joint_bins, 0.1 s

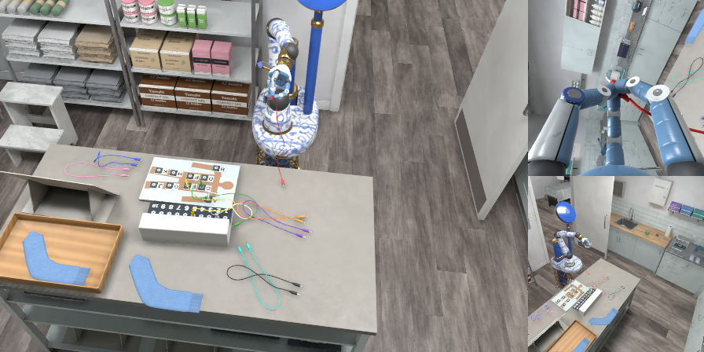R joints -14 -32 1 112 -56 30 -112, 466 1 606, 98 -18 -12, -8 23 -97, 1, tips 0 -5 143, 10 1 144, -9 2 144. Torso joints 530. Base. Camera 1872 105 1796, -64 -6 -76, -11 99 1

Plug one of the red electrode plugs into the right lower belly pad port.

134 125 123 137 134 123 144 29 128 128 128 128 128 128 128 128 128 128 128 128 128
